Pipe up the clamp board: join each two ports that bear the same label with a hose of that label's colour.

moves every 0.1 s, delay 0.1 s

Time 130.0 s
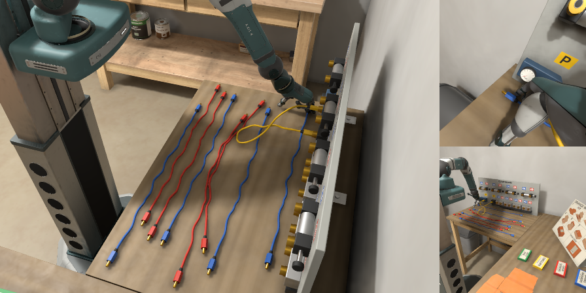C545 R564711509501595531597507475072t516488623i515606624m506544574e484588488

R492500503
R490499503t500513500i500487500
R490499503500499500500t500510496i500487489
R489500504t499512490i500486484
R489500504500499500500t500513483i501488484
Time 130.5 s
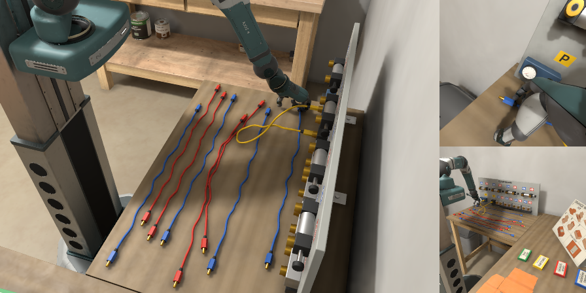C545 R559710510501595532597507476044t516505622i515585620m506544574e484586489

R490500504t500510486i501490492
R490500504500499500500t501511491i499503502
R490500504t501510497
R490498503500499500500t501511499i499506504
R492491503t500503499i501493497m500500499
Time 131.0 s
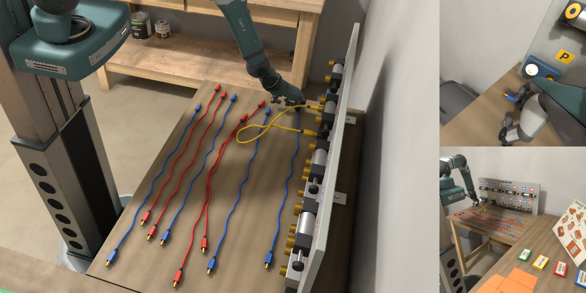C545 R554710513501595532597507478025t517522607i515581612m506544574e483583490

R495485502t500497500i501495495m499500500
R497482500t500497500i502490496m500500501
R499482499499499499500i501492498m500500501
R501489496499499497500t500501500i501495500
R501497494499498494500t501503500i501495500
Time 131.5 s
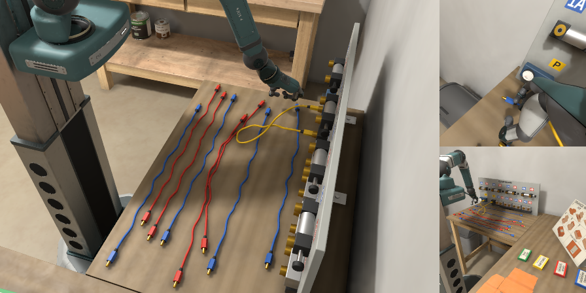C545 R552703513502595531598505479019t517523606i517570608m506544575e482575491

R501501493499498493500
R500503493499498493500t500503500
R500503494499498493500t500503500i500499500
R500503494499498493500t500505498i501493497m500500498
R501503493499499493500t501513495i502485493m500500497
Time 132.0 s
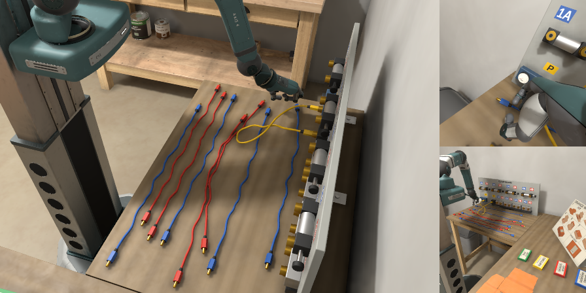C545 R553703509513595529598492483013t517527606i518566608m506544575e482576489

R501503493499499493500t500501499i500497499m500500499
R500501496499499496500t500497502i499506503m500500501
Rt500493503m500500502
R500500500
hold
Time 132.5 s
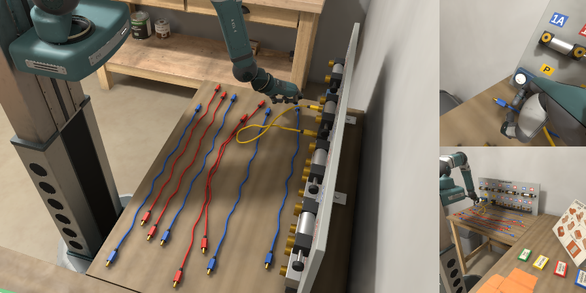C545 R553704507519594528598485484010t518529606i518565608m506543574e483578488

hold
hold
Rt498490501i498512500
Rt497484509i497521512
Rt498477516i497531517
Rt501470515i500527513
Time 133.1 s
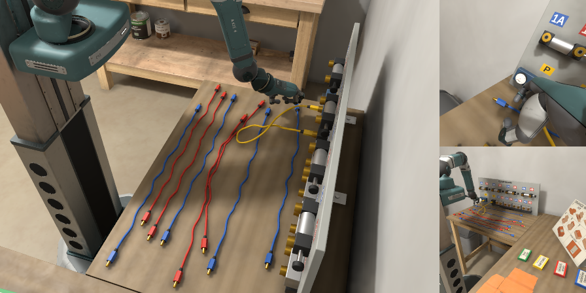C545 R553704507519594528598485484031t516517612i515581616m506543574e483578488

Rt501475508
Rt500485501i501507499
Rt498494499
Rt499498499
hold
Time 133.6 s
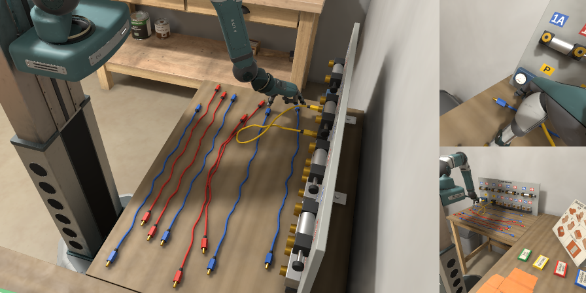C545 R553704507519594528598485484071t516488623i515605624m506543574e483578488

hold
hold
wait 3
R500500501500500502500
R499500503500500506500
R499500505499500509500
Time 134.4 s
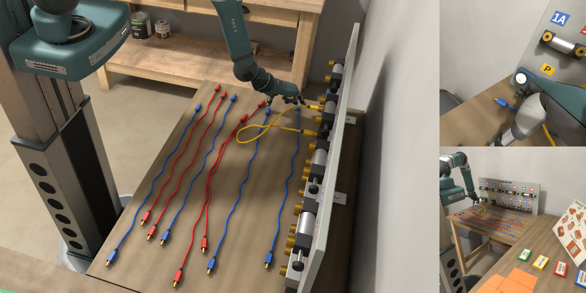C545 R553704507517594528598487484072t515487623i515605624m506543574e483578488

R499500506499500510500
R498500507499500511500
R498500507499500512500
R501502506499500510500
R506505504499501508500
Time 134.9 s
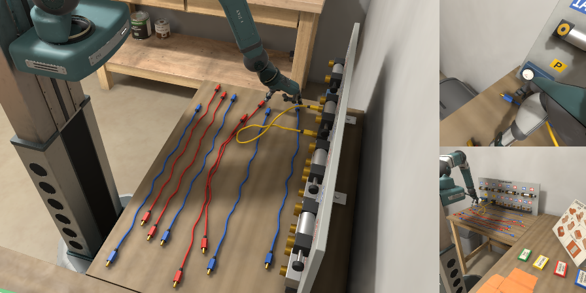C545 R552705511498596526599506484072t515487623i515605624m506543574e482576490

R508509502499501505500
R508512500
R504511499
R502505499500500500500
hold
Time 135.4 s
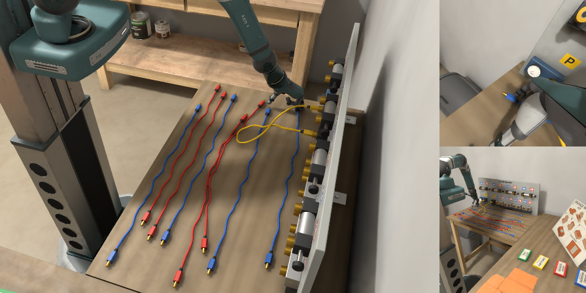C545 R555710511492596526598512483072t515487623i515605624m506543574e483582490

R500500500
hold
R498500500t500516502i500491502
R494500500t500517500i500489502
R492497501t500516497i500487501
R493491501t500511490i500489494
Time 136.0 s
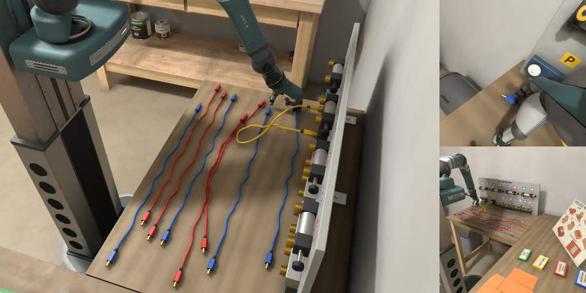C545 R553710511492596526598512483053t516502624i515596626m506543574e483582490

R495485500t500512484i500490490
R498481500t501510486i501488483
R500483498500500498500t501511491i501490487
R501491495501500496500t501510497i501490492
R501499493501501494500t501511499i501490498
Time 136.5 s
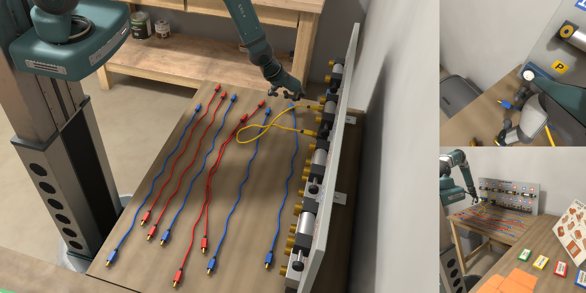C545 R552702511495596526598510483026t517519607i516577609m506543574e482574490

R502503493501501493500i500495500
R502504493501501493500i501495500
R502504492501501493500t499495500i500498499
R501504492501501493500t500501498i502490496m500500498
R501504492501501493500t499500500i500498500m500500501
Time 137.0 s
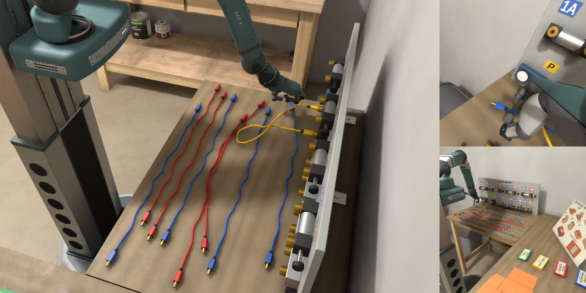C545 R553703507507596528598498482015t517525606i517568607m506543574e482575488

R502503493501501494500t500503500m500500501
R501502496t501506498i501495499m500500499
Rt501500501i500501501m500501500
Rt500499501m500500501
Rm500500501
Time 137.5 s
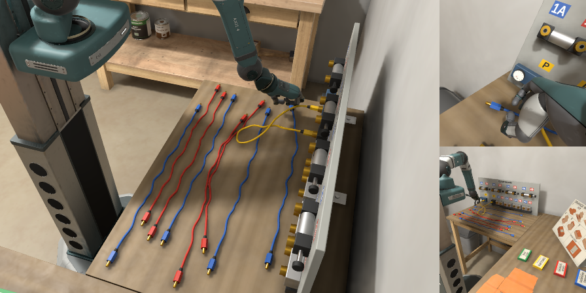C545 R554704505514595529598492480009t518530606i518563607m506544574e483577487

hold
hold
R504504502498498498500
R508508504496495497500
R511511505495494497500
R512512505494493497500
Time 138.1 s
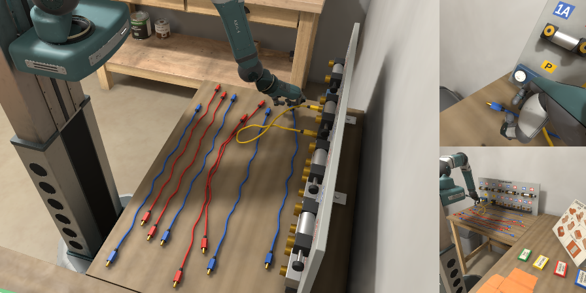C545 R556706506515595526598489484012t517528607i518566608m506544574e483580487

R510514504495494498500
R508515503496496498500
R504515502498497498500
R501513501499499499500
R500508500
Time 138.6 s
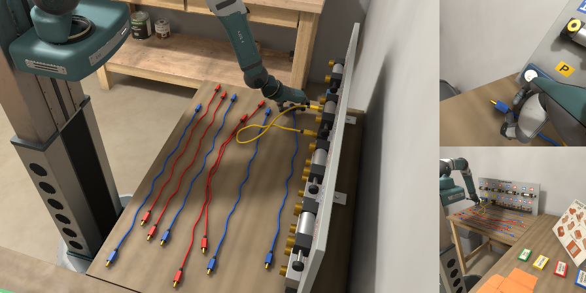C545 R560714508516597520599485495012t517528607i518566608m506544574e484590488

hold
hold
R500503499t500505501i500495500
R500504499
Ri500495500
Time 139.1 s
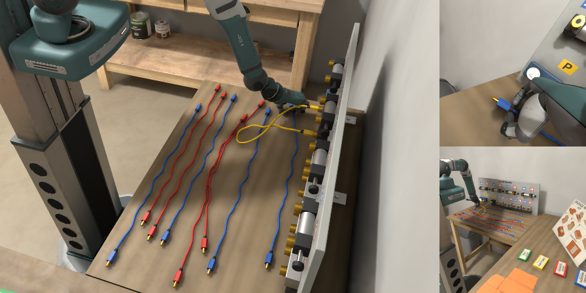C545 R560715508516597520599484495009t518530606i518564608m506543574e484592488

Ri501495500
Rt500501500i501495500
Rt500497500i501495499
Rt499496501i500494500
Ri500495500
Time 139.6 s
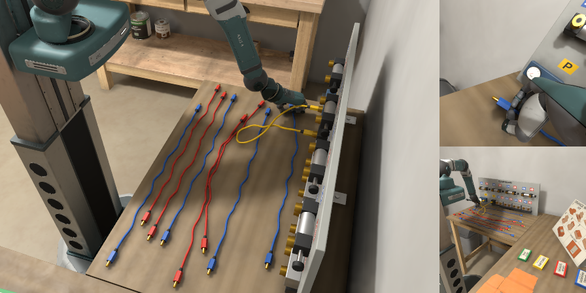C545 R561716508516597520599484495002t518533605i519557608m506543574e484592488

Ri500495500
Rt500505498i501495496m500500499
Rt501515493i503488490m500500497
Rt503524487i505480483
Rt503523487i505480484m500500497
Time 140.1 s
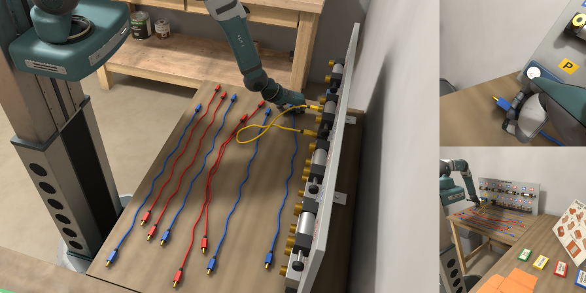C545 R560716508516597520599484495000t518535605i519552607m506543572e484592488

Rt503522487i505479484m500500497
Rt503522486m500500497
Rt503523486m500500497
R499500500i505478483m500500497
R497491498
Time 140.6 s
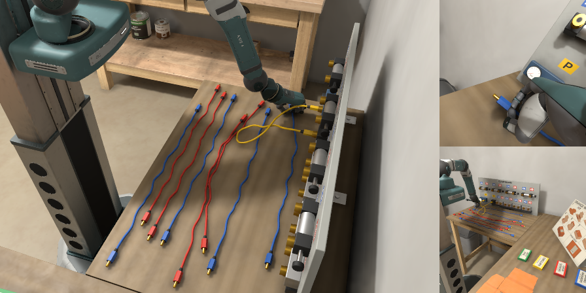C545 R560716508516597520599484495000t518536605i519552607m507544568e484592488

R495480497501501500500t503522486i505479483m500500497
R494469497503503502500t502519489i504481487m500500497
R493465499506506504500t501515492i503484490
R493468502509509506500t501513494i503486492m500500497
R494474504510511507500t502516491i504484489m500501498
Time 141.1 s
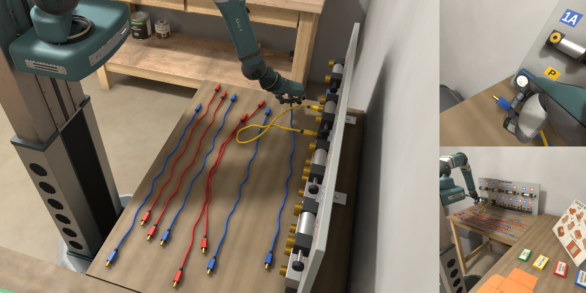C545 R557703507515596525598488487000t518536606i519552609m507544564e483579488

R495478506511512508500t502516491
R496478506511512508500t502513493i503487491m500501499
R496479505511512508500m500501500
R496480505510513508500
R496482504510513508500
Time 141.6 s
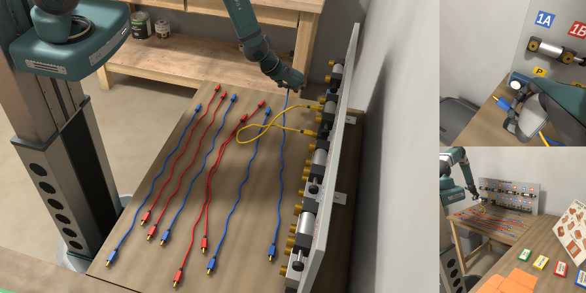C545 R555691510509591541593507465000t518535606i519552609m507545562e480566488

R497484504510513507500
R498486503509513507500
R499487502509514508500
R499488501509514508500
R500489501508514507500
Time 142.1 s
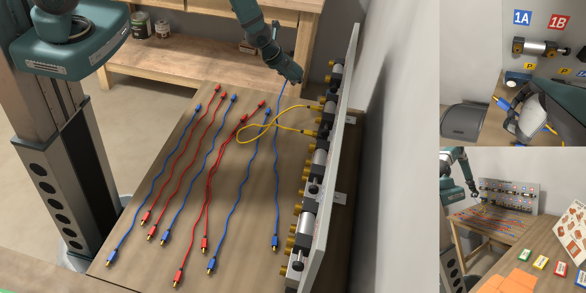C545 R553682512509583555579527445000t518535606i519552609m507545562e477559488

R499490500508514507500
R500490500508515507500
R500490500507515507500
R500491500507514507500
R500491501507514507500
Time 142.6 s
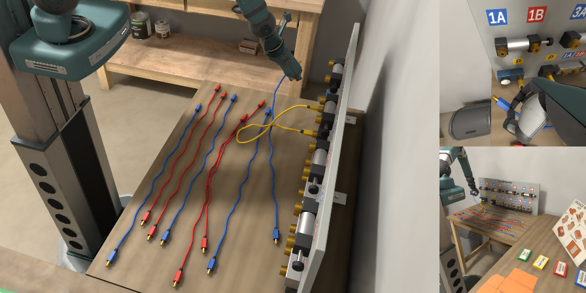C545 R553677513515576563557545432000t518535606i519552609m507545562e475554488

R499491501507515507500
R499491501506515506500
R500491501506515506500
R500491501506515507500
R500491501505515507500
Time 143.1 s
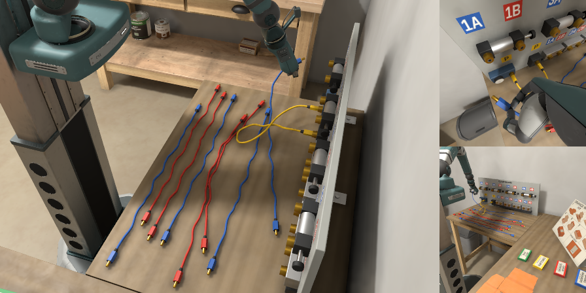C545 R554672514525571566531559425000t518535606i519552609m507545562e473551489

R501491501505515506500
R502492501505516506500
R504494501504516506500
R506494501504516506500
R508495500504516506500
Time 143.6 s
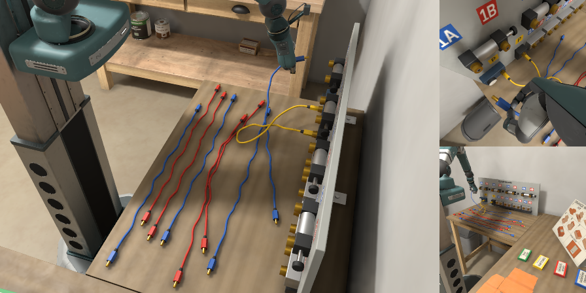C545 R555667514536568564501568427000t518535606i519552609m507545562e472550490

R509496500503516506500
R512497499503515506500
R516499497502514505500
R521501495501510503500
R522503493501505501500
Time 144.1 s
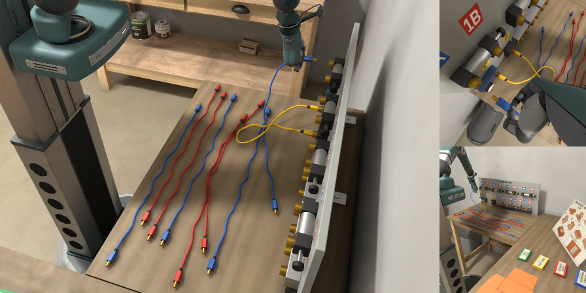C545 R563666513546569556474570434000t518535606i519552609m507545562e475554490

R514503495
R505501498500500499500
hold
hold
hold
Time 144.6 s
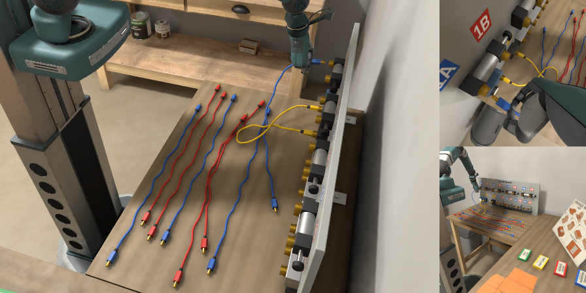C545 R568667512547569555473571435000t518535606i519552609m507545562e477559489

R503498496499498503500
R505497494498496506500
R505498495498496505500
R504499498
R504499499
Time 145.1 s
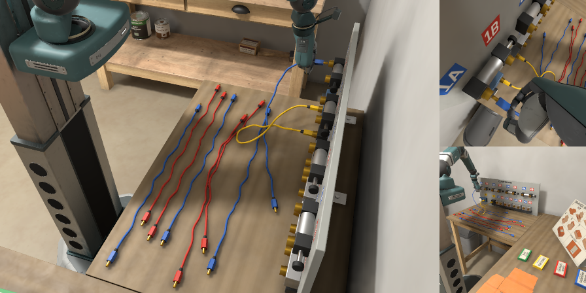C545 R569666510541573555472567432000t518535606i519552609m507545562e479562488

R505500498
hold
Rt502514492i503486490
Rt502517491i504484488
Rt502519489i504482486
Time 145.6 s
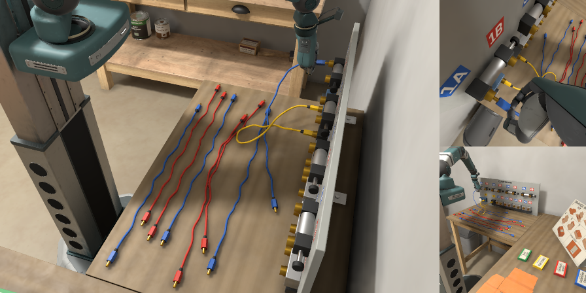C545 R570666509540573555472567432000t517535606i519552609m507545562e479564488

Rt503521487i505480484
Rt504523485i506478482
R502498499t504525483i506477480
R505496497
R507493494
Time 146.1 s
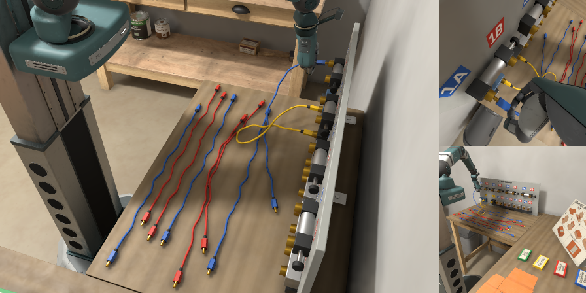C545 R571666509540573555472567432000t517536606i519552609m507545562e479564488

R510493494
R512495496
R514496497
R514496496
R512497497500500500500
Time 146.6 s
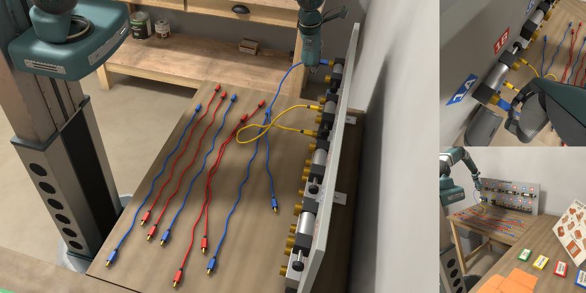C545 R573665508540574555471567431000t515536607i519552609m507545562e480567487

hold
hold
R507498499
R504499500
R501499500500500499500
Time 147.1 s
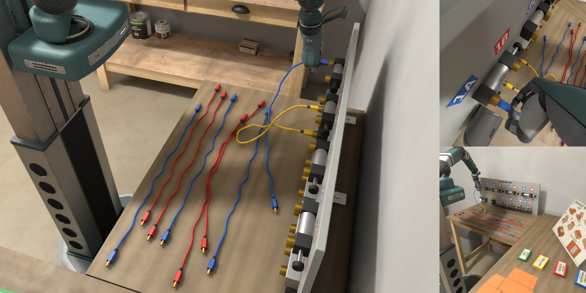C545 R573665508540574555471567432000t515536607i519553609m507545562e480567487

R498500500
R498500500
hold
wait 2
R498500500m500500501
R497500500t504518489i504484486m500499503
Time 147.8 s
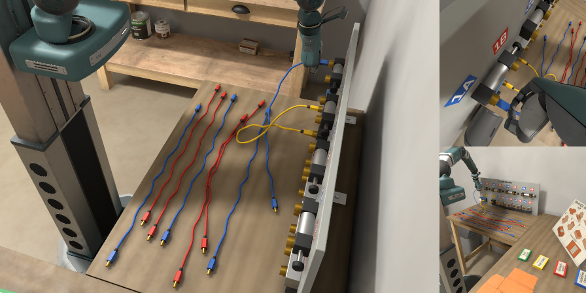C545 R573665508541573555471567432000t516536607i519552609m507545562e480565487

Rt502504496i500500495m500499504
R497498499t501494501i498512499m500497508
R493492493t500491500i498514500m500499509
R489486485t500490501i498514501
R486490474499495497500t500495500i499505501
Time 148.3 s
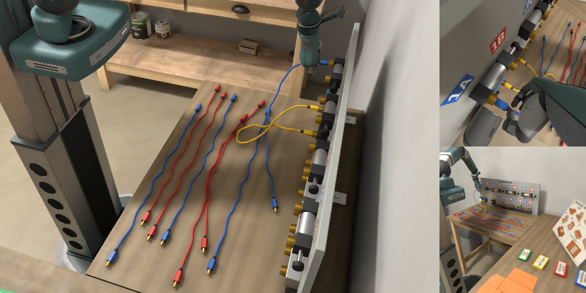C545 R571664507540573555471567432005t517532607i518561607m507542570e479563487

R483500466498489496500t500499500m500501502
R481507461496485495500
R480511459495483494500
R480512458495483494500
R480511458494484495500
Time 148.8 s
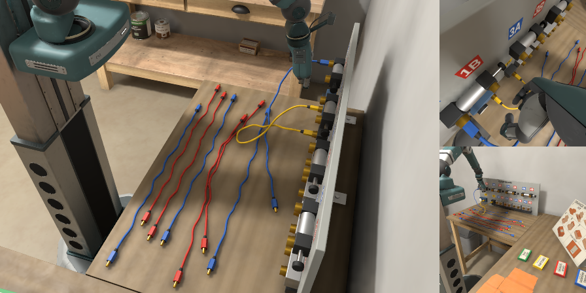C545 R562664489535573559491565424013t517527607i517567608m507544574e475551478

R480511458493484495500
R480511458492484495500
R480511459492484495500
R480511459491484496500
R480511459490484496500
